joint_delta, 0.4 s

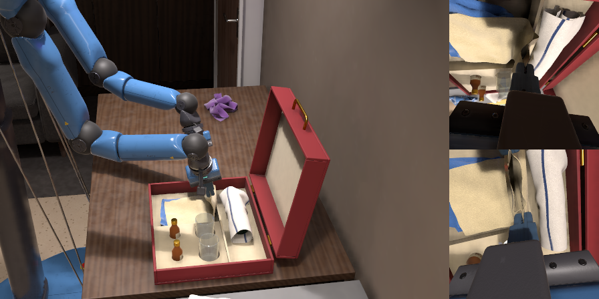R joints 19 14 84 22 -91 -109, 550 -291 136, 22 31 -92, 97 -1 23, 2. L joints -35 27 62 18 -63 116, 550 -182 137, 21 -47 -86, 97 -1 24, 2. Torso joints 813. Base. Camera 359 -1693 1172, 14 84 -53, 99 -16 1

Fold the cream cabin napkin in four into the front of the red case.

R524431569512518468502 L463437579455517542498 B500500500
